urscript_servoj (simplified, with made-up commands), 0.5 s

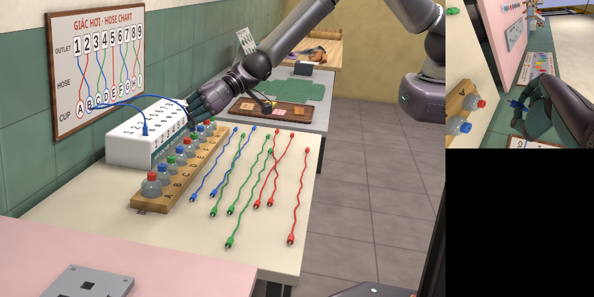R joints -27 58 -5 82 -53 -32 -19, 682 339 211, 75 10 -66, -4 99 10, 2, tips 19 33 107, 18 56 109, 6 45 63, -10 43 55, -22 42 51. Torso joints 794. Base. Camera 369 1385 566, 19 -92 -35, -97 -23 6
servoj([-0.4628, 1.0115, -0.0919, 1.4297, -0.9166, -0.5638, -0.3231])
rq_move(249)
set_thumb([0.019, 0.033, 0.107])
set_index([0.018, 0.056, 0.109])
set_middle([0.006, 0.045, 0.063])
set_ring([-0.010, 0.043, 0.055])
set_little([-0.022, 0.042, 0.051])
set_torso([0.794])
set_base([0.000, 0.000, 0.0000])

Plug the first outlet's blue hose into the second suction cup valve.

servoj([-0.5252, 1.3796, -0.2697, 1.2036, -0.3513, -0.8120, -0.8727])
rq_move(255)
set_thumb([0.021, 0.053, 0.095])
set_index([0.023, 0.035, 0.093])
set_middle([0.006, 0.045, 0.062])
